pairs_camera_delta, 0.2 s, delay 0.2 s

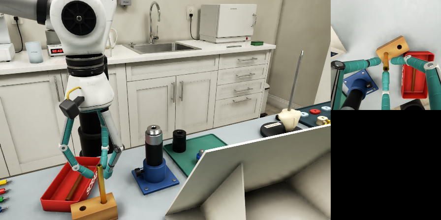R -133 122 490, 0 92 40, -83 -22 51, 23, tips 0 -18 200, 16 9 200, -16 9 199. Base. Camera 432, 0 -92 -40

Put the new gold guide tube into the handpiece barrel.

position x=+0 y=+0 z=+0 rotation rx=+0.1 ry=+1.4 rz=+0.5 grip=-16 thumb thumb_x=+0 thumb_y=+7 thumb_z=-1 index index_x=-7 index_y=-3 index_z=-1 middle middle_x=+8 middle_y=-4 middle_z=+0 | base forward=+0 left=+0 turn_left=+0.0
